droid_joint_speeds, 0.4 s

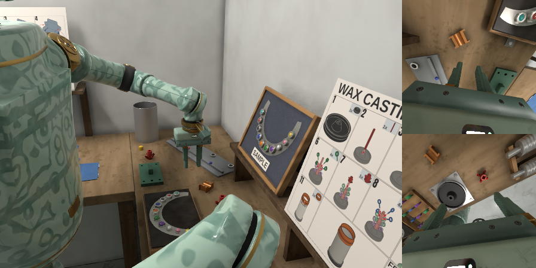R joints 61 59 -58 103 112 -116 81, 456 -342 962, 0 0 -100, -8 -100 0, 110. L joints 46 63 -56 110 100 -104 -3, 405 338 893, -1 -1 -100, -97 -23 1, 31. Torso joints 367. Base. Camera 417 -593 1394, 2 92 -39, 100 -1 1

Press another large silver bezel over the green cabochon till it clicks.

[0.00, 0.00, 0.00, 0.00, 0.00, 0.00, 0.00, 0.00, 0.04, 0.05, 0.16, -0.70, 0.11, 0.10, -0.80, 0.72, 0.000, 0.000, 0.000, 0.000]
